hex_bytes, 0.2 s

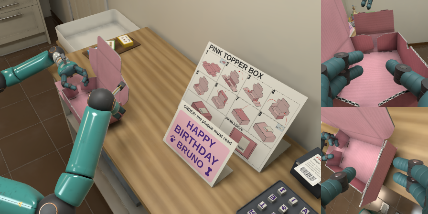R -179 735 779, -8 70 70, 77 49 -40, 50, tips 0 -34 145, 12 33 147, -12 33 146. L -340 832 998, 57 9 -82, -82 16 -55, 30, tips 0 24 146, 12 -23 146, -12 -23 147. Base. Camera 912, 0 69 72, 100 0 0

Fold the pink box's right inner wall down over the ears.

7BB9EE8407549DAA8D991800800800800800800800800800800800800800800800C2F800800800800800800800800800800800800
